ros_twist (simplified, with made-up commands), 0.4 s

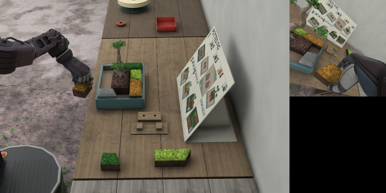R 463 -210 165, 0 1 -100, 90 -44 0, 30, tips 12 9 104, 12 64 105, 5 38 53, -9 36 47, -18 35 43. Base. Camera 581 -1389 957, 8 80 -59, 99 -11 -2

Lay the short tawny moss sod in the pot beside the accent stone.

twist: {linear: {x: 0.073, y: 0.190, z: -0.043}, angular: {x: -0.01, y: -0.01, z: 0.38}}
gripper: {position: 0.014}
thumb: {thumb_x: 0.000, thumb_y: 0.000, thumb_z: 0.000}
index: {index_x: 0.000, index_y: 0.000, index_z: 0.000}
middle: {middle_x: 0.000, middle_y: 0.000, middle_z: 0.000}
ring: {ring_x: 0.000, ring_y: 0.000, ring_z: 0.000}
little: {little_x: 0.000, little_y: 0.000, little_z: 0.000}
cmd_vel: {linear: {x: 0.000, y: 0.000}, angular: {z: 0.000}}
